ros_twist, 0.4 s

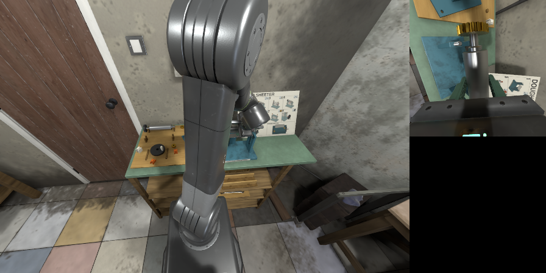R 442 -235 204, 62 1 -79, 79 1 62, 49. Base. Head -5 44. Camera -88 -9 684, 71 -7 -70, -9 -100 0

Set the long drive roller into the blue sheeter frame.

twist: {linear: {x: 0.001, y: 0.000, z: -0.064}, angular: {x: 0.00, y: -0.01, z: 0.00}}
gripper: {position: 0.039}
cmd_vel: {linear: {x: 0.000, y: 0.000}, angular: {z: 0.000}}
head: {pan: 0.00, tilt: 0.00}
